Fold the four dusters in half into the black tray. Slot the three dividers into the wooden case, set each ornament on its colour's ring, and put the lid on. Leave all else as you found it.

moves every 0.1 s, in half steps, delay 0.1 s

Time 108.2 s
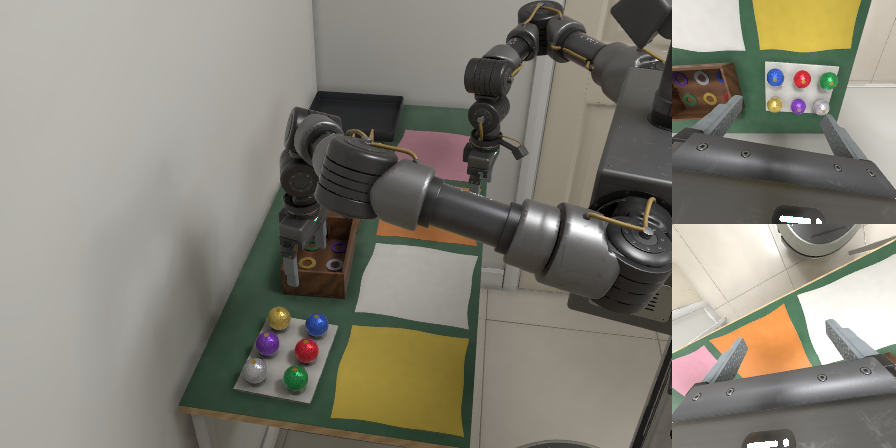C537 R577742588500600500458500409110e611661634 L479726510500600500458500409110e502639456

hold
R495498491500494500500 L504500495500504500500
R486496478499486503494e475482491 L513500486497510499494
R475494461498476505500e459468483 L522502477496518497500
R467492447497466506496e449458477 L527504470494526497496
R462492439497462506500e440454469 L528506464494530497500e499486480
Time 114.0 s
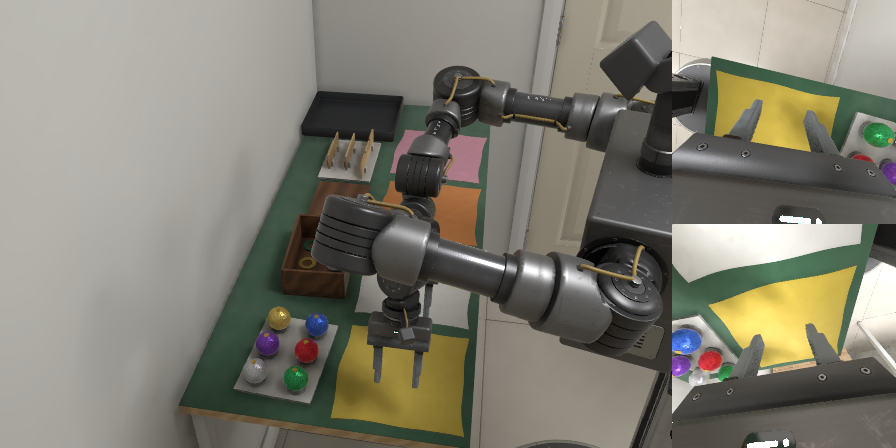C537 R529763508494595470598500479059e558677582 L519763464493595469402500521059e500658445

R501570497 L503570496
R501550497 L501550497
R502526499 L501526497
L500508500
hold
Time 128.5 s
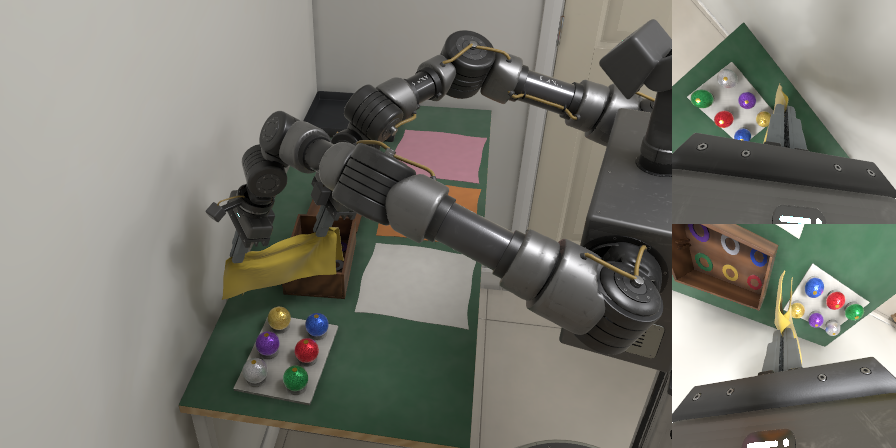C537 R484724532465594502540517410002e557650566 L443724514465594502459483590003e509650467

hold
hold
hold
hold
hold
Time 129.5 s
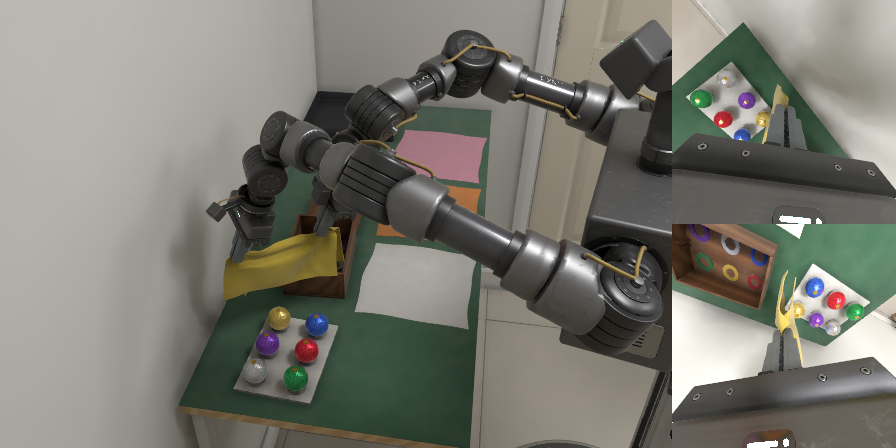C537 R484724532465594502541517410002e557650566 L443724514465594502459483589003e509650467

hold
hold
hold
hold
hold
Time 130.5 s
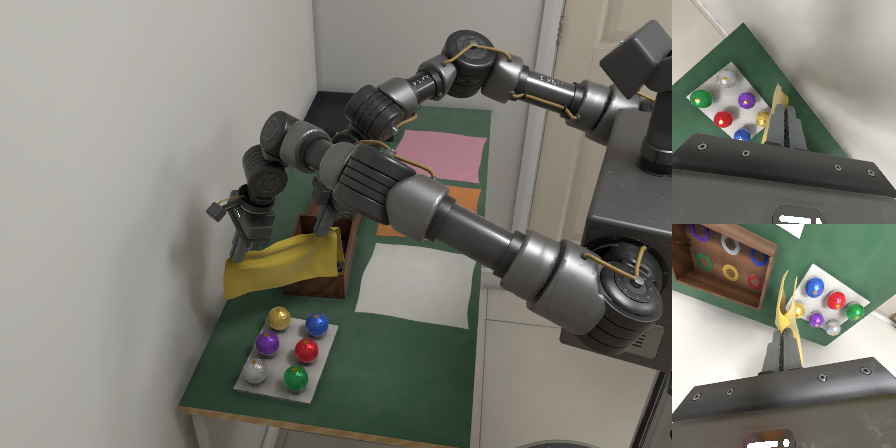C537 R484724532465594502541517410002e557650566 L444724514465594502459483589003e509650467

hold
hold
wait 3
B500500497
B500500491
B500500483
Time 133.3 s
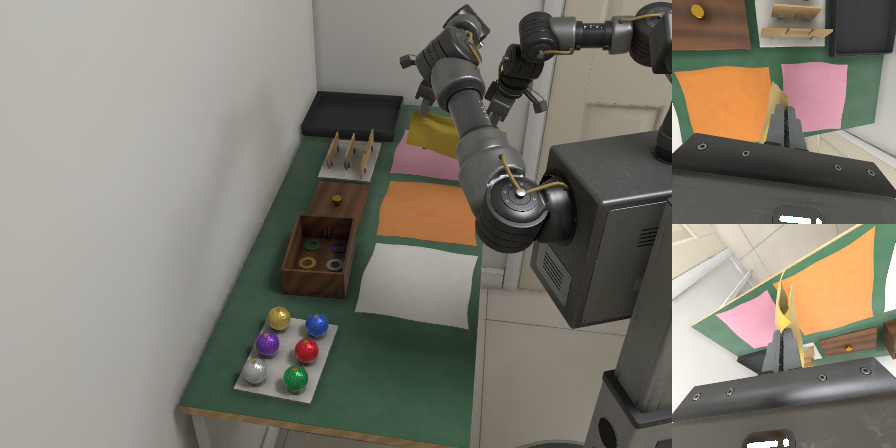C537 R593724632481594530449517416002e659650593 L555724656482594530551483584003e551650572

B500500426
B500500429
B500500433
B500500438
B500500443
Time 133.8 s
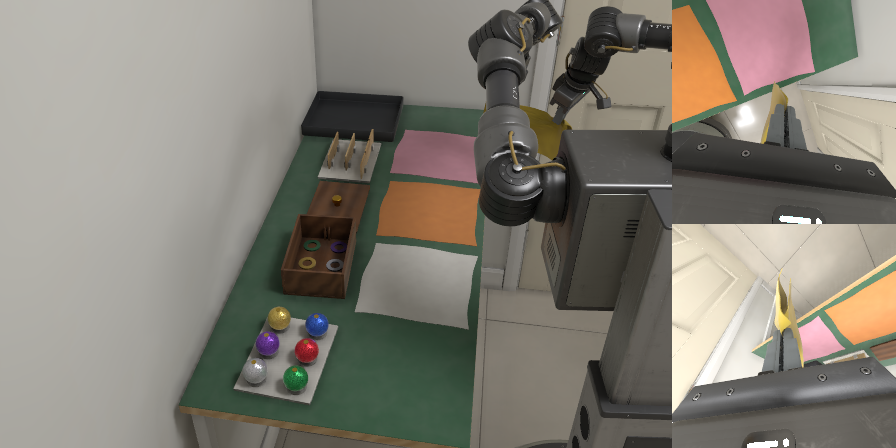C537 R635724638490593534428517432002e690650581 L605724670491594534572483568003e579650591

R497500499 L497500499 B500500449
B500500456
B500500462
R497498499 B500500469
L497498499 B500500476
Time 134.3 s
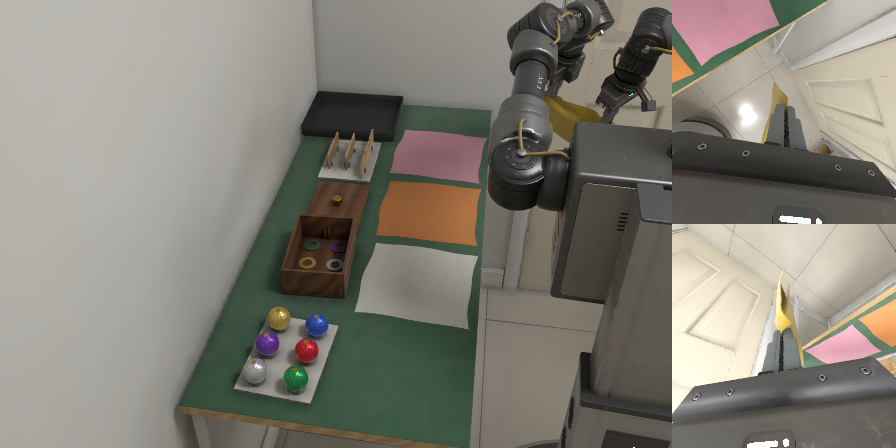C537 R663724635496593535418517446002e707650569 L638724672497594535582483554003e601650600

B500500483
R496500500 L494498501 B500500490
L496500500 B501500498
B505500505
B512500511
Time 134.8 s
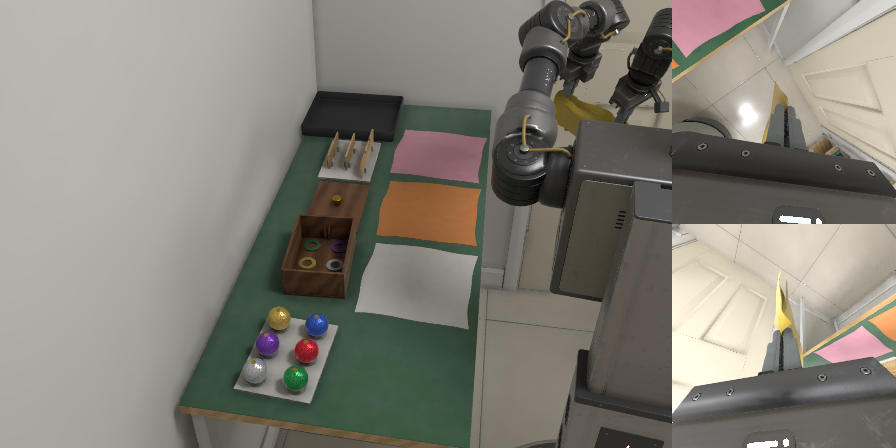C537 R669723634498593536416517449002e712650565 L646723672498594535585483551003e607650601

B520500518
B527500524
L498504505 B534501530
B540501535
R496500502 L495502503500498500500 B546502539
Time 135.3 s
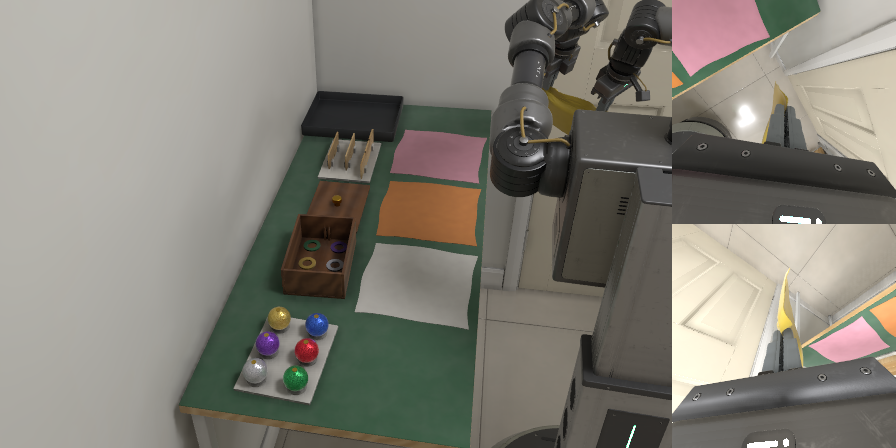C537 R660724649495593535420517442002e709650582 L633723686495594535580483558003e601650611

B552502544
B556502548
B559503550
R498502501 L498500501 B563503555
B566504556
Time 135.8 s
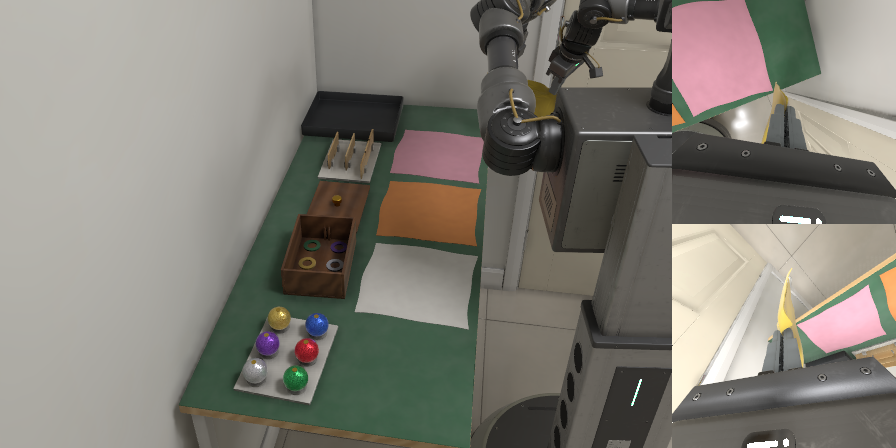C537 R636724680488593534431517429002e696650620 L604724711489594533568483571003e586650631

B568504557
B568504557
B568504556
R499498498500498500500 B568504557
B566504555
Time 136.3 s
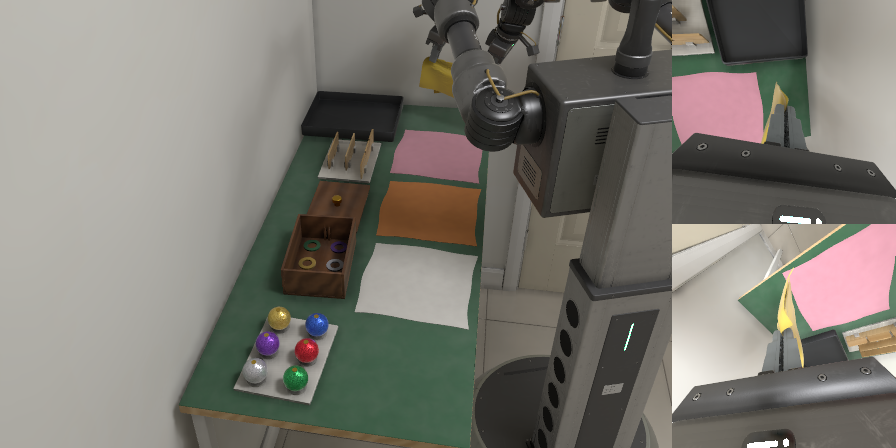C537 R599724712482594530449517416002e671650667 L561724735482594530551483584003e562650652

B563503553
B561503551
B556503548
B552503545
R501498497 B546502538
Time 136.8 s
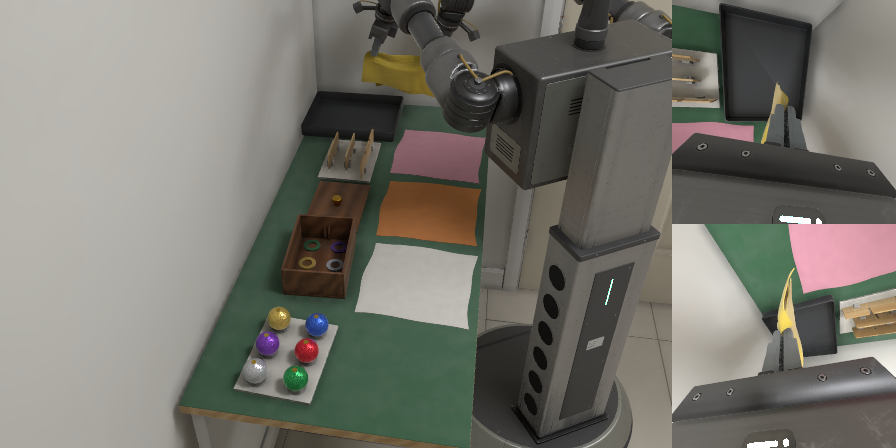C537 R561724733476594526467517407002e640650703 L519724748476594526533483593003e535650667

B542502534
B536502529
R504498498 B529501524
L502498499 B521501516
R505496497 L506496499 B514501512
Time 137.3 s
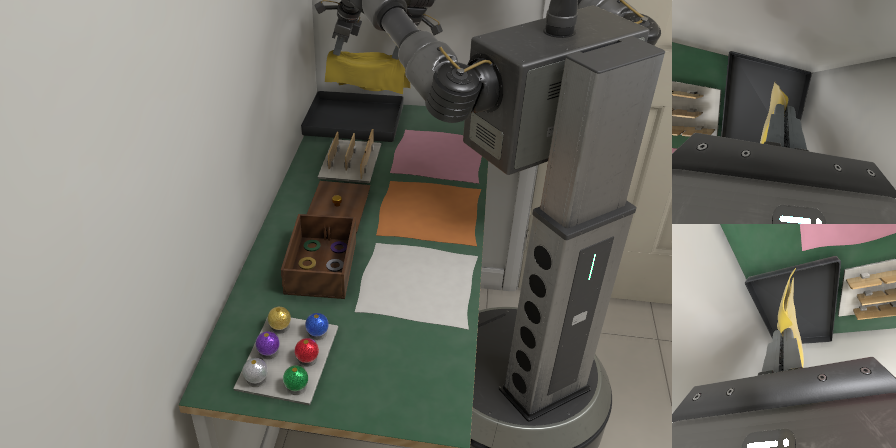C537 R537724742473594523478517404002e617650723 L493724752474594523522483596003e518650674

hold
hold
hold
R502498499
hold
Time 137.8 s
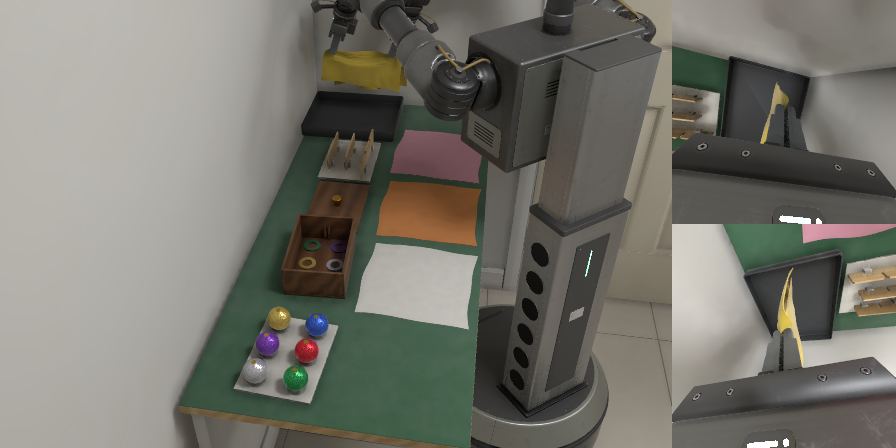C537 R535723743473593523479517404002e614650726 L491723753473594523521483596003e515650676

hold
hold
hold
hold
hold
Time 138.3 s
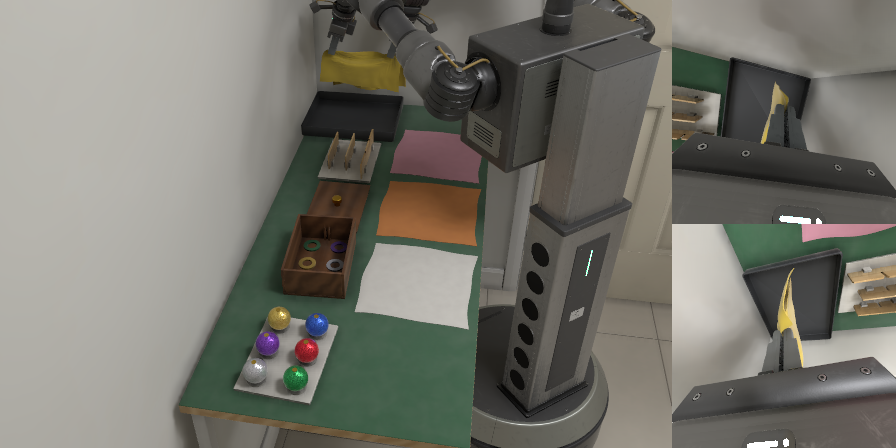C537 R534724742473594522479517404002e613650726 L491723752473594523521483596003e515650675

hold
hold
hold
hold
hold
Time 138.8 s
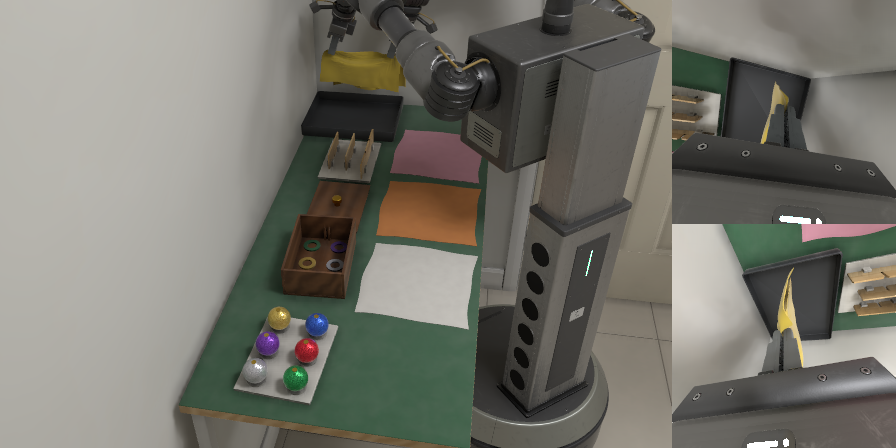C537 R534724742473594522479517404002e613650726 L490723752473594523521483596003e515650675

hold
hold
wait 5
R498506508502500499500 L498506508502500499500
R495512516505502497500 L495512516504502500500
R491520525508502498500 L491522525506502499500e502534512
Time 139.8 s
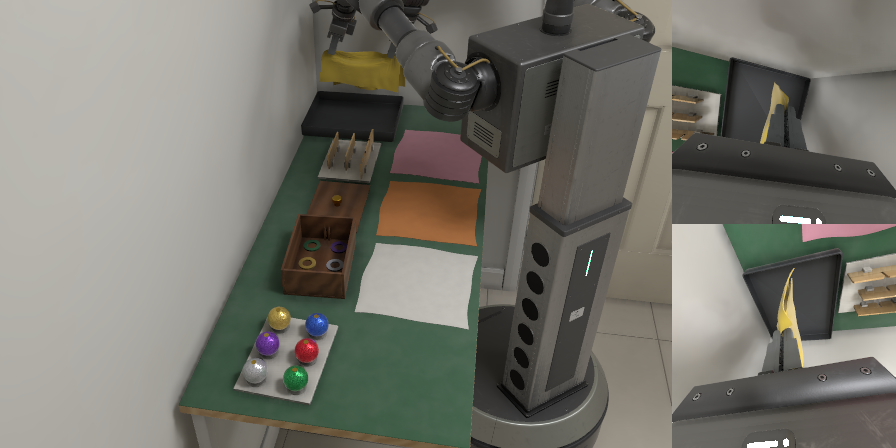C537 R534724743473593523479517404002e613650726 L490724753473594523521482596003e515651676

R489524531508502498500 L489526531508502498500
R488528533508500498500 L488528533510500497500
R488528533510500497500 L491526534511500499500
R490528533511500499500 L492528532509500500500
R493530529511500499500 L492530532509500500500
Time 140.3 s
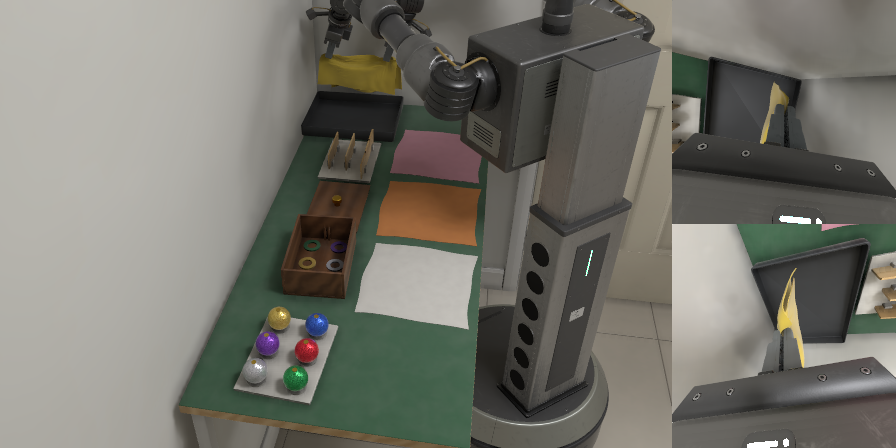C537 R531731751475592530479525406002e607656723 L488731761475592530521475594003e517661679

R496534530509500500500 L494532531508500498500
R497534529508500498500 L499536528508500498500
R503538526508500498500 L503536526510500497500
R505536522508500498500 L504538525511500499500
R506538520508500498500 L504538520509500500500
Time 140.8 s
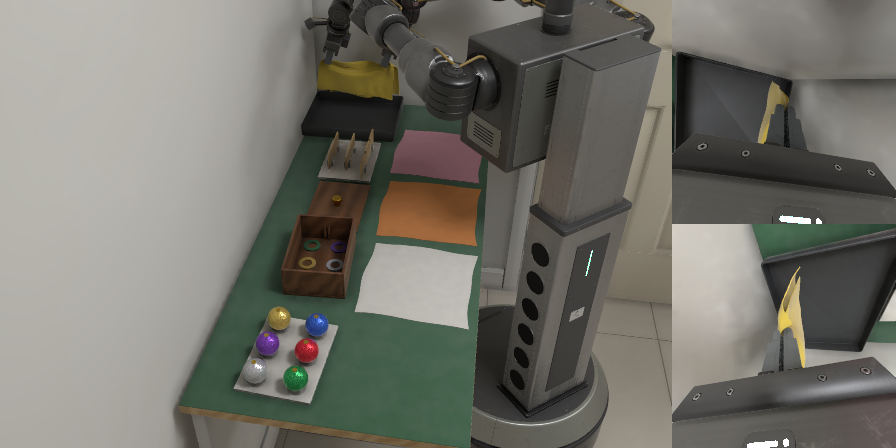C537 R530738758477590536479531407002e605661723 L487738767477590536521469593003e520669682

R504538520508500498500 L506538520506500499500
R504540516506500499500 L504540516506500499500
R503540510504500500500 L501540511
R499536494 L496536493
R494532476498500501500 L495532478500500500500
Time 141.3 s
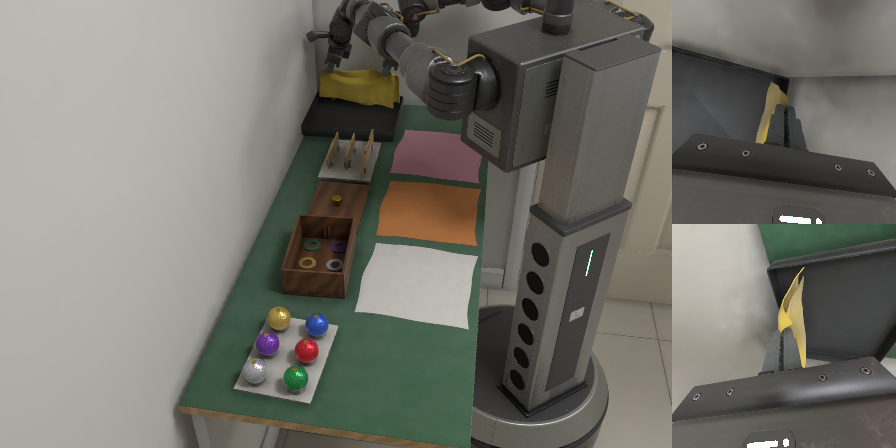C537 R532748762478588541480537409002e604668723 L488748771477588541520463591003e522678683

R492526464 L493524465497500499500
R492524459496500500500e493506492 L493522461496500500500
R493524461496498500500 L493522463494500501500
R493524465494500501500 L493526463
R493528465494500501500 L493528465494500501500
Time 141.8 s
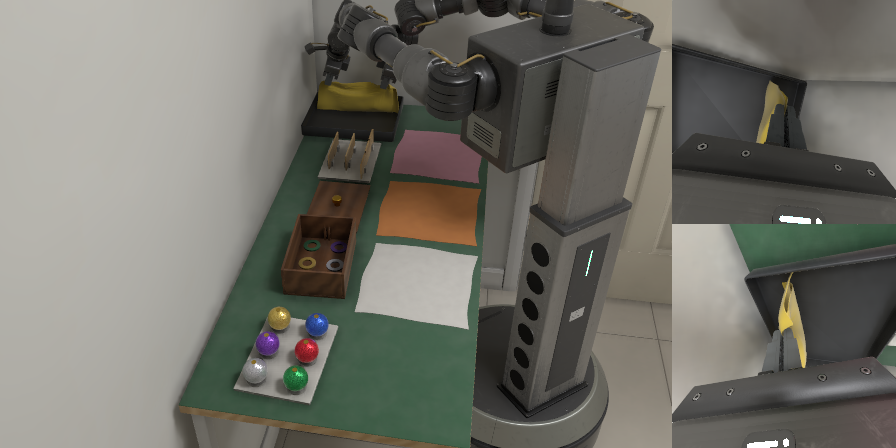C537 R530755754477589539480535408002e603672722 L486755764477589539520466592003e511676678

R493528465494500501500 L492530464494500501500
R492530464 L493530465494500501500
R493528465495500503500 L493530465494500501500
R493530465495500503500 L493530465494500501500
R494530467494500501500 L493530465494500501500
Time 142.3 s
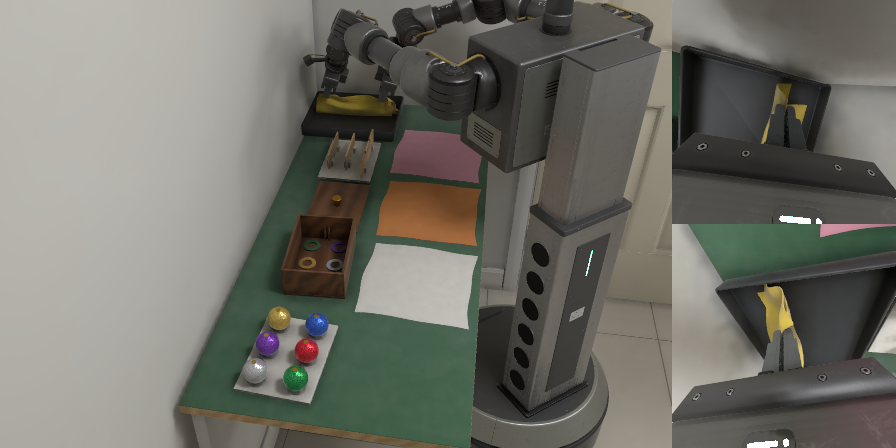C537 R528762746476591535479530407002e601676721 L484762756476591534521470593003e504677674

R494530467494500501500 L494530467494500501500
R494528467494500501500 L493528465
R494530467494500501500 L494528467494500501500
R493530465494500501500 L493530465494500501500
R493530465494500501500 L494530467494500501500
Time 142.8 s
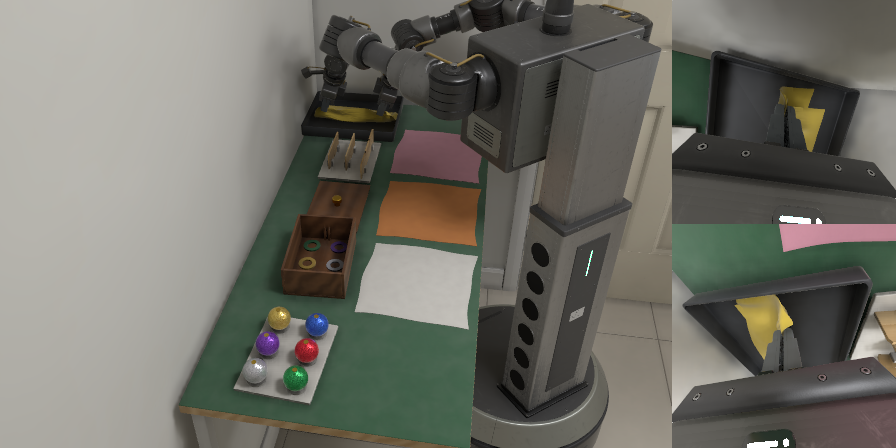C537 R526770738475592530479525406002e599682719 L482770747475592530521475594003e499679670

R494528467 L494528467496500500500
R495522473496500502500 L493522474496500502500
R496516480 L496516480496500502500e490512490
R497506490498500501500
L500504496
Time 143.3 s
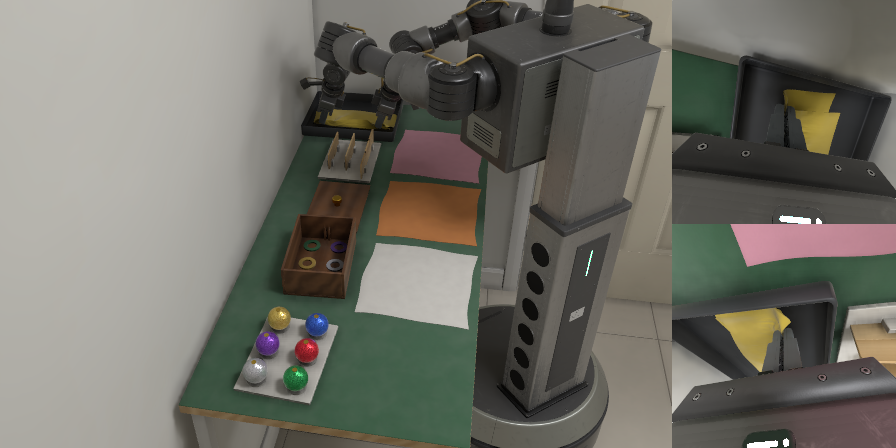C537 R524776730474593527478521405002e598687717 L481776740474593526521479595003e496683667

hold
R502500499
L500498500
hold
R500500500
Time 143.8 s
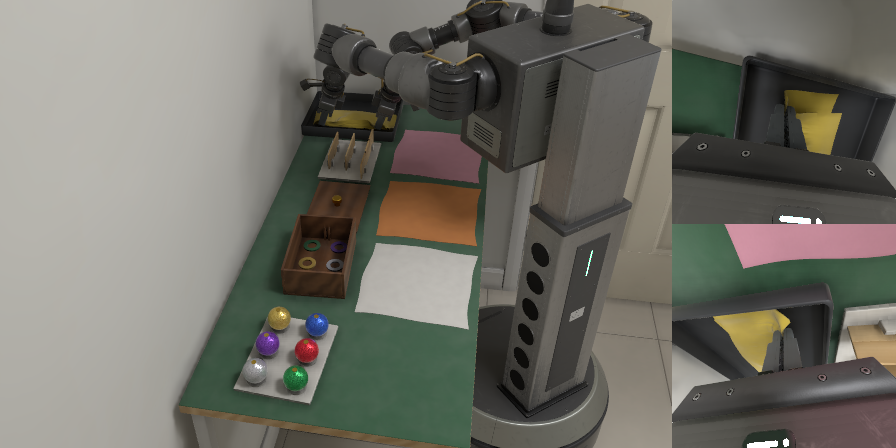C537 R524776730474593527478521405002e598687717 L481776740474593526521479595003e496683667

R500500500500500500510 L500500500500500500509
hold
hold
hold
R500500500500500500510 L502500499500500500510
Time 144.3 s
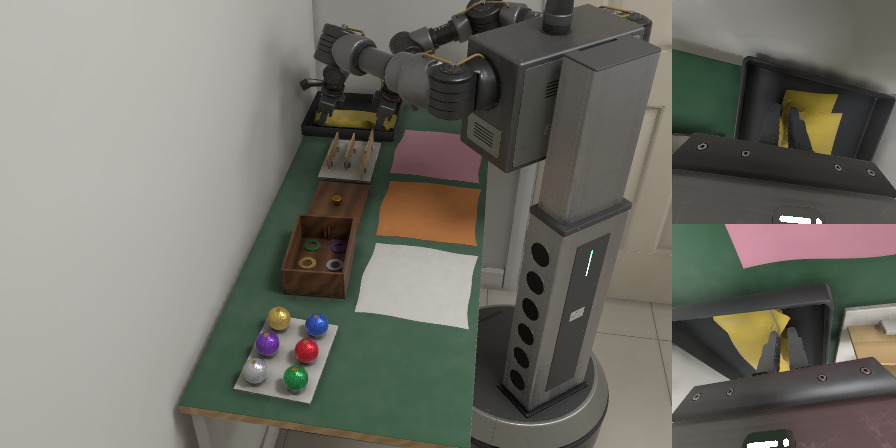C537 R524776730474593527478521405012e598687717 L481776740474593526521479595012e496683667

hold
hold
hold
R499490494 L497488495
R498476488497498499500e497476499 L496474488
R497460486496498500500 L495458487497500499503
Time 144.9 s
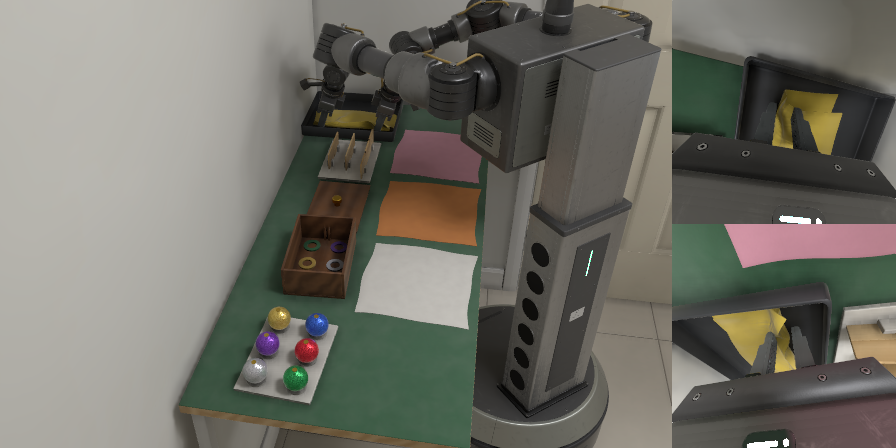C537 R524775729474593526478521405022e598686717 L481775739474593526521479595022e495682667

R498448488494500501500 L498450488496500500500
R500444496494500501500 L499444494494500501500
R503444501494500501500 L504446500492500502500
R506444506494500501500 L506444506
R508446507494500501500 L507444508494500501500
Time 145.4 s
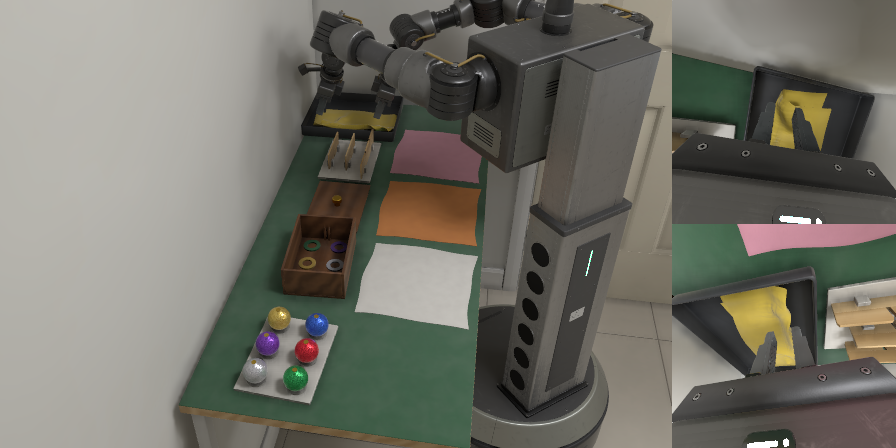C537 R524763728473594522479516404022e599678719 L480763737473594522522484596025e494674666

R507444510494500501500 L509444509494500501500
R509446509 L512444509
R510446510496500500500e515460510 L510446510496500502500
R510446510496500500500e520458512 L510446510496500500500
R510446510494500501500 L509446509494500501500
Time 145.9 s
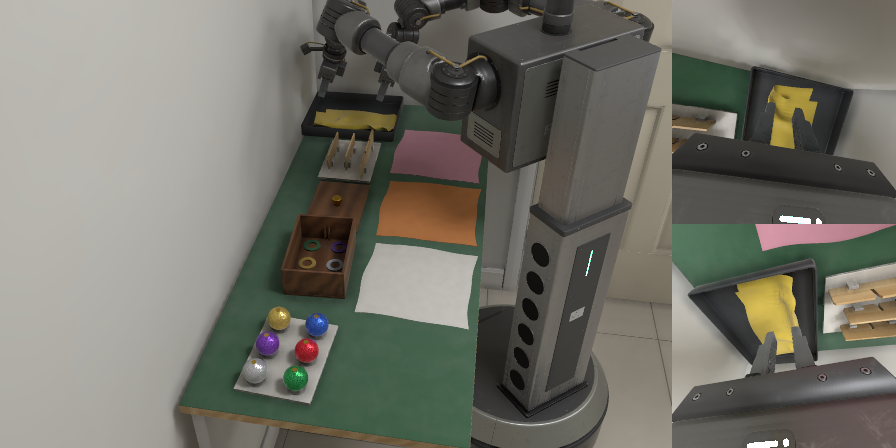C537 R526749730473595517479512403022e603669722 L483749740473594518522488597025e498666668

R510448510 L509448509
R507458510496500502500 L509458509496500502500
R506470506498500501500 L506468506
R504486503 L502484504
hold
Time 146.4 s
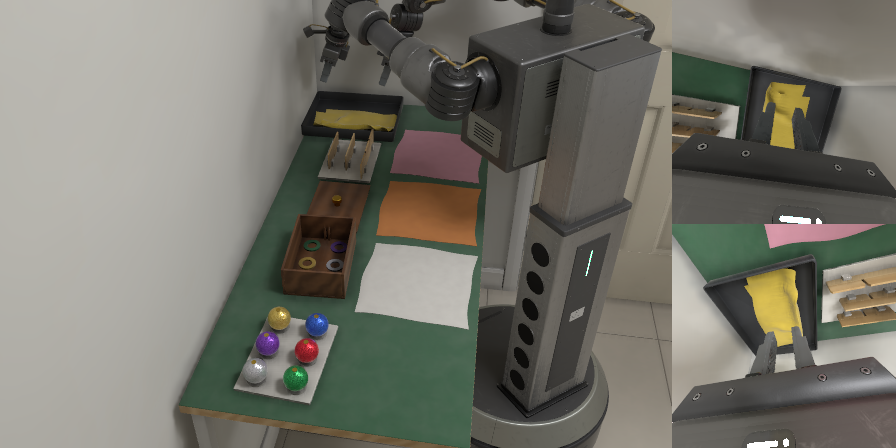C537 R528739732472595515479509403022e607662725 L485739741472595515522491597025e504660671

hold
hold
R500498500
hold
hold
hold
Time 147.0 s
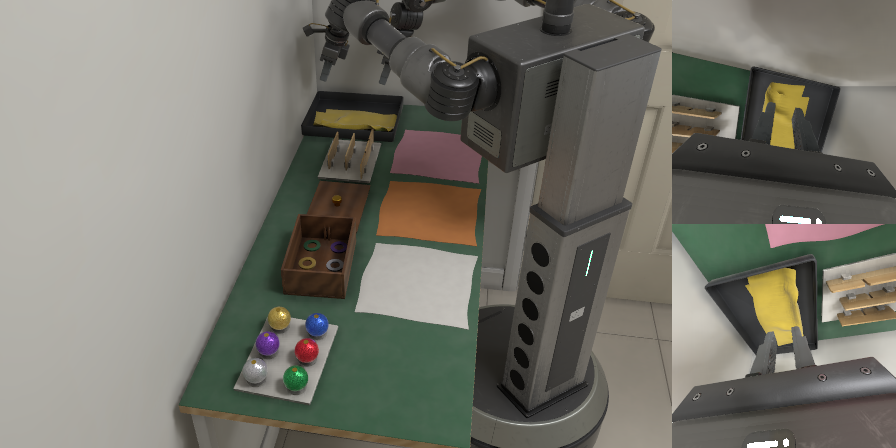C537 R528738732472595515479509403022e607661725 L484738742472595516522491597025e504659672

R500498500
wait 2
R500500500
hold
R502498499500500500504 L503506505500500500496
R505496497 L506518515503500501500
R509492495500500500507 L509534529508498502494
R512490493 L513546541514498504500
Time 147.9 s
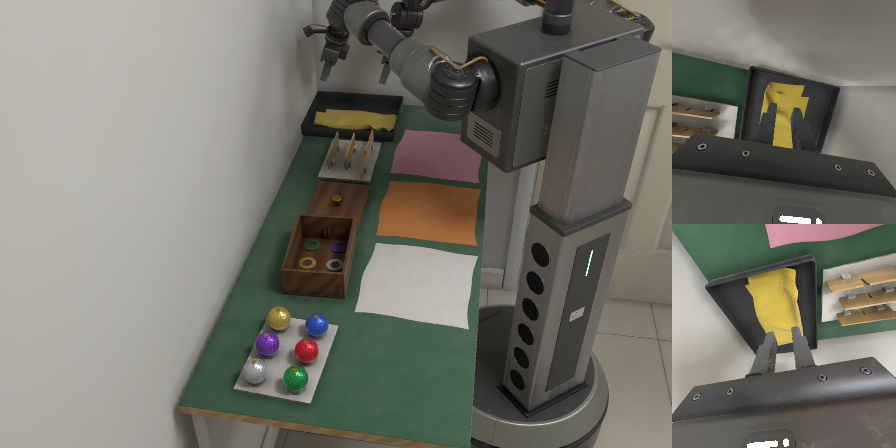C537 R528738732472595515479509403022e608661725 L485740743472595516522490597021e505661673

R513488491500500500504 L514554547516498505494
R515488490 L514556547518498504500
R515486490500500500505 L514558547521498505497
R515486490 L515558544521498505500
R515486490500500500503 L512560539519498506495
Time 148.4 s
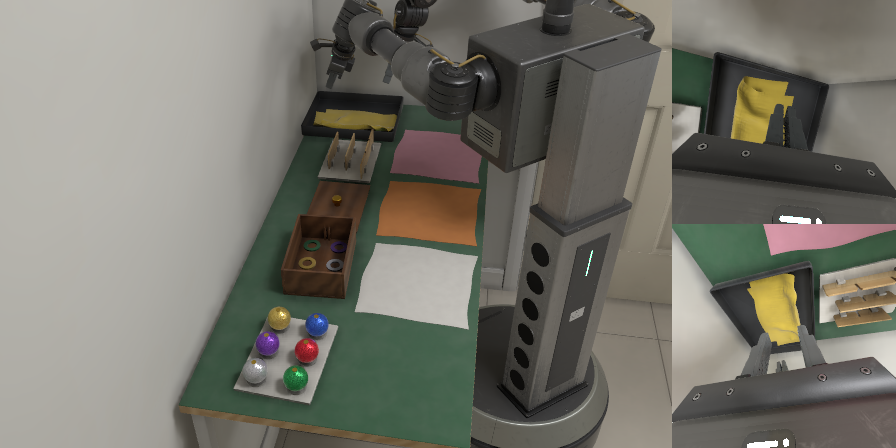C537 R532735730472595515479509403038e611659727 L488753754468591528520478595003e508671676

R515488490 L512562535516498505500
R516488491 L512566530511500503500
R518488491 L512566526
R516488491497500499504 L510562519
R511492492 L507548512
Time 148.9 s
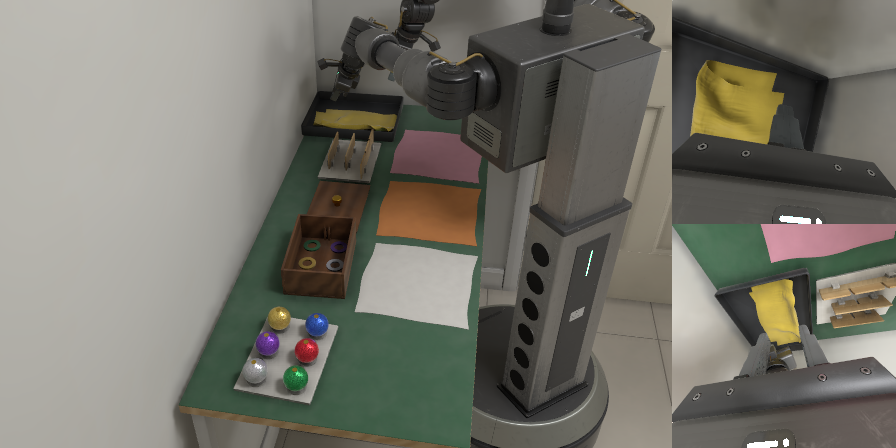C537 R535732727471595515479509403041e614656729 L491769762465586537520468593000e514685679

R506496494500500500500 L503530505
R503498496
hold
hold
hold
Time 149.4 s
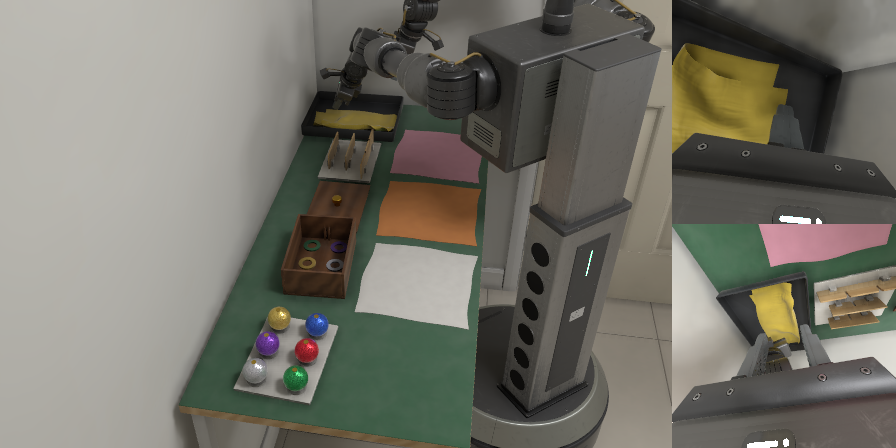C537 R537731726471595515479508403045e615655730 L492776764465586537520468593000e519692681

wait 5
L500500500
hold
L500502500
L500502500
L500502500
hold
L498502501
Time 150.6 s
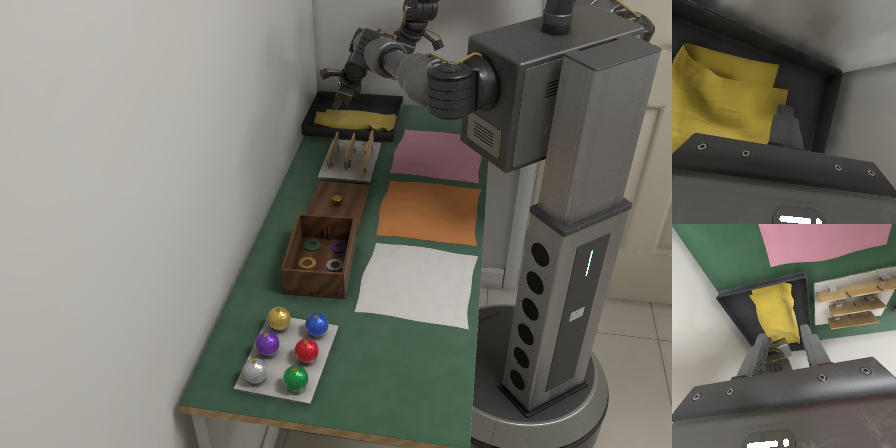C537 R537731726472595514479508403045e615655730 L491776764465586537520468593000e520692681

hold
hold
L501502502
hold
L500502500
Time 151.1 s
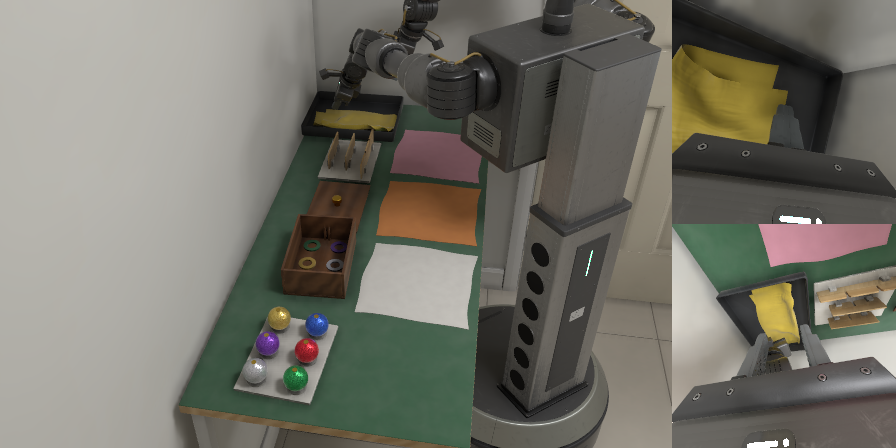C537 R537731726472595514479508403045e615655730 L491776764465586537520468593000e520693681

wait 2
L500502500
L500504500
L502506499
L501508497
L501508497
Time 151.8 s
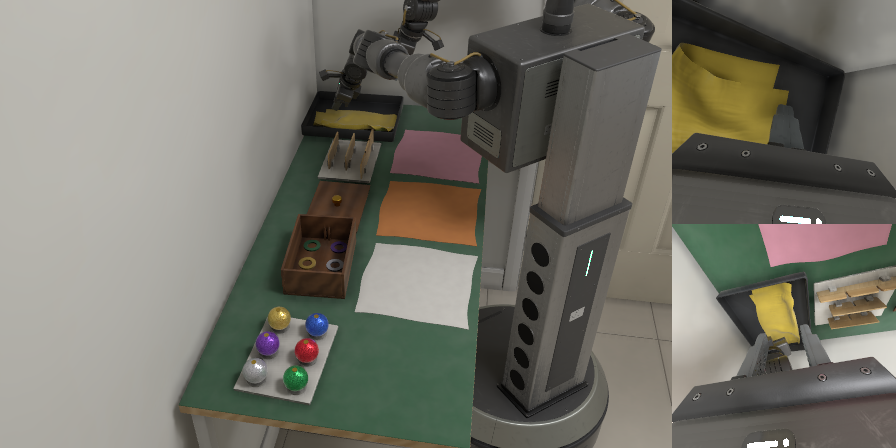C537 R537731726472595514479508403045e615655730 L491777764465586537520468593000e521694681

L499508498
L500500500 B500500500
hold
hold
hold
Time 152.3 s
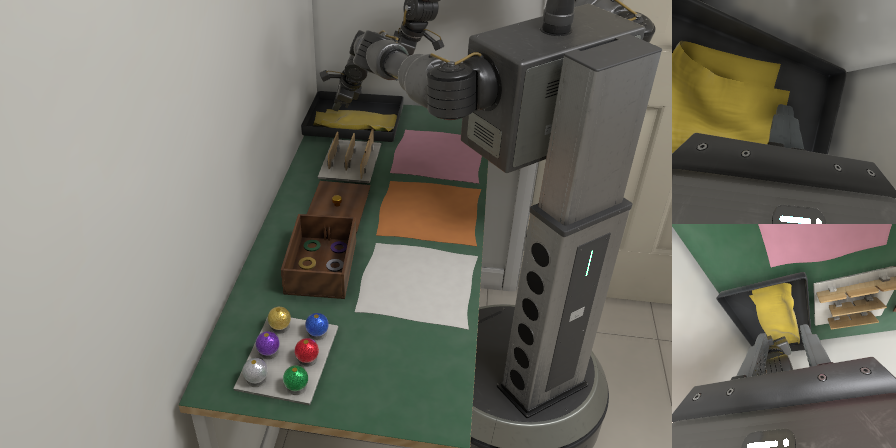C537 R537731726471595514478508403045e615655729 L491778764465586538521468592000e521694681

L500500500
hold
L498500501
L496502500
L494502501
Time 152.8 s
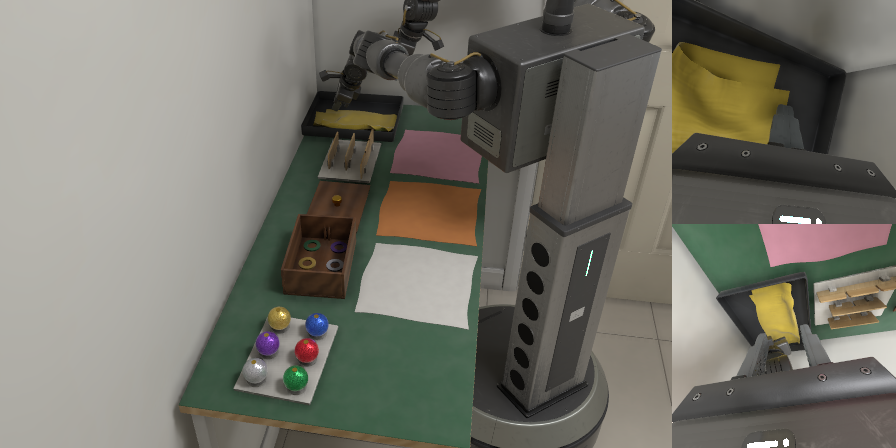C537 R537731726472595514479508403045e615655730 L491778764465586537520468593000e521694681

L493500499
L493500499
L490500499
L490500499
L490500499
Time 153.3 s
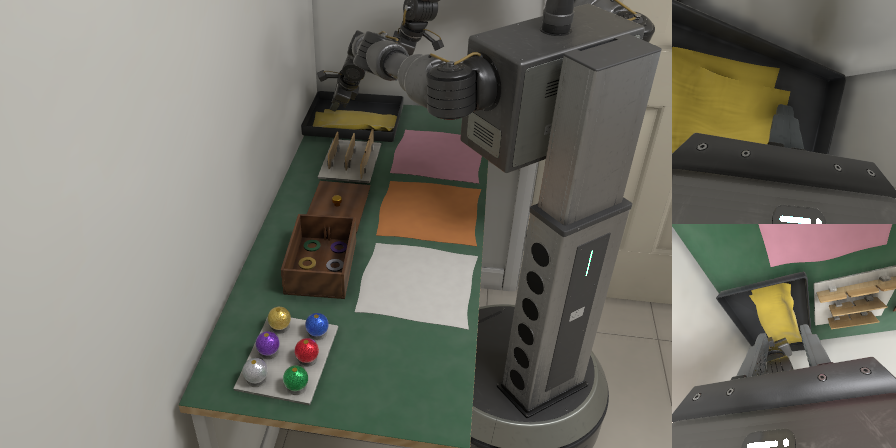C537 R537731726472595514479508403045e615655730 L489778764465586537520468593000e521695681

L491500500
L491500500
L493500499
L490500499
L490500499
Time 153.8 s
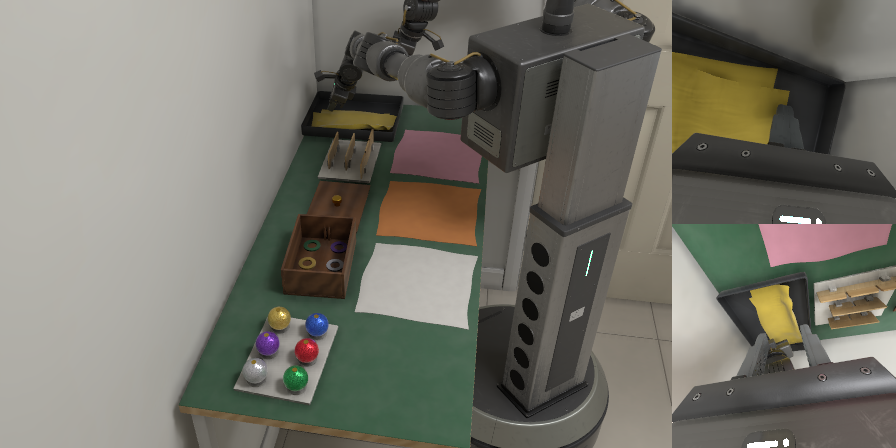C537 R537731726471595514479508403045e615655730 L487778764465586537520468593000e521695681

L490500499
L493500499
L493500499
L493500499
L493500499
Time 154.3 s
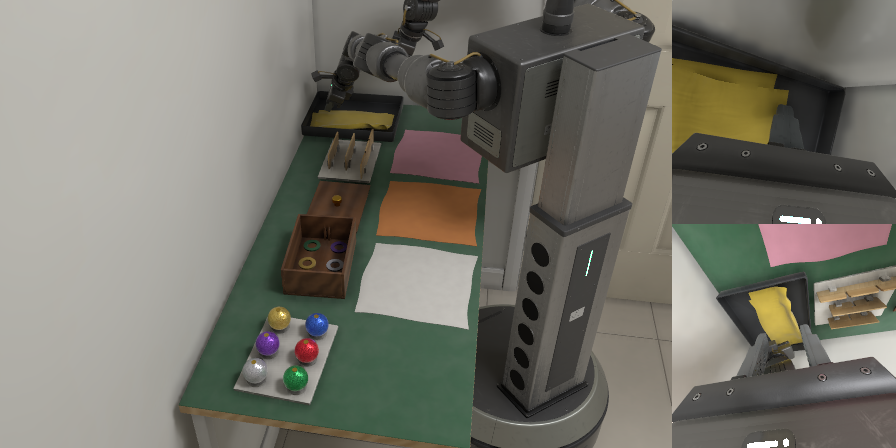C537 R537731726471595514479508403045e615655730 L485778764465586537520468593000e521696681

L496502500
hold
hold
hold
R497500504500500500503 L502482499
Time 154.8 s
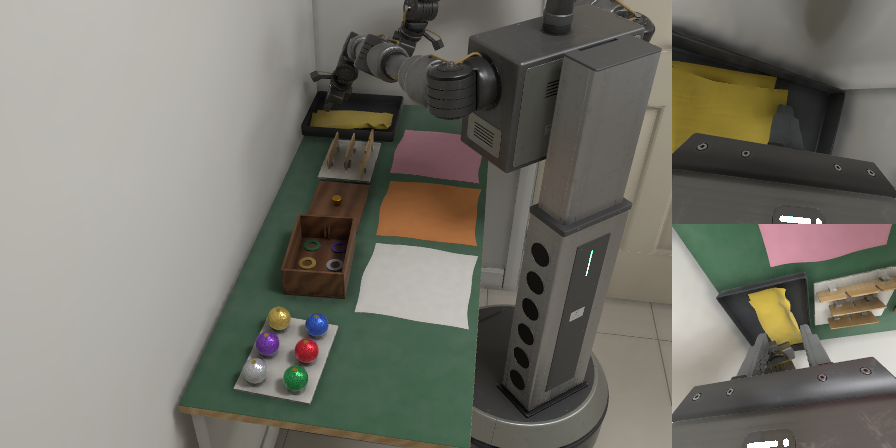C537 R537731726471595514479508403045e615655730 L484778764465586537520468592000e521697681

R495500507500500500505 L503460496499500498511
R495502512498500501500 L504438491492500498500
R494504514496500502500 L508430485485502497525
R494510523494500501500 L512424480478502496500
R496516530494500501500 L513422473473502496512
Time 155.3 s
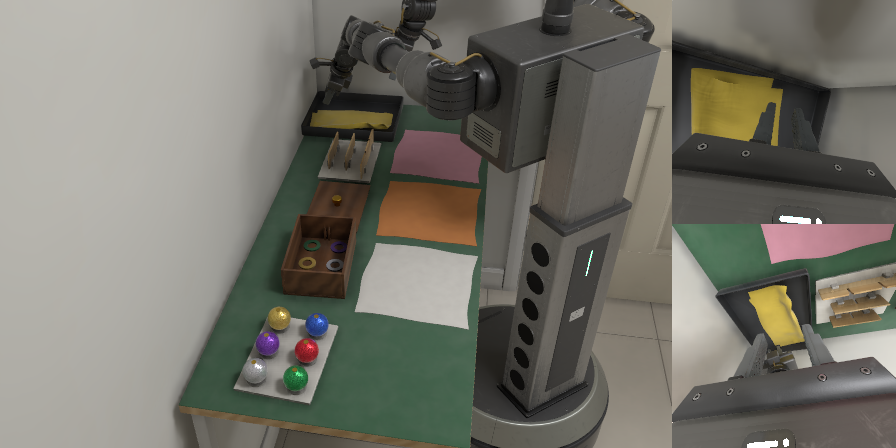C537 R535732729471595512478506403050e615657730 L485764761467589530521476595025e520685682

R496520534494500501500 L514420467473502496500
R497520536494500501500 L515420465476500497510
R496520534 L514420463478500498500
R495520532496500502500 L515424465480500497504
R496516527 L512438471483500498500e511452503
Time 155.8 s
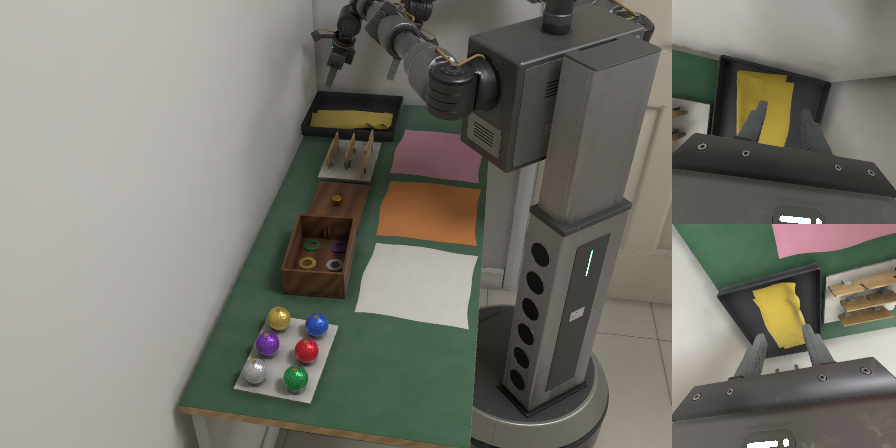C537 R535736737471595508479502402050e615661731 L488746754469594514521493597050e529678686

R497512520498500501500 L509456479487500498500e504460500
R499506510 L504476486
hold
hold
hold
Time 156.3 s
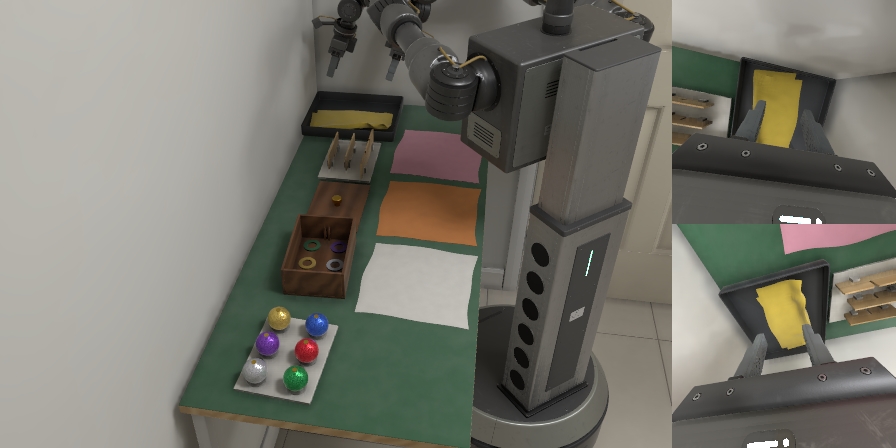C537 R534739741470595507479500402050e615663732 L490739750470595507521499598050e530670686

hold
B497500500
B489500500
B477500501
B464500503
B454500505
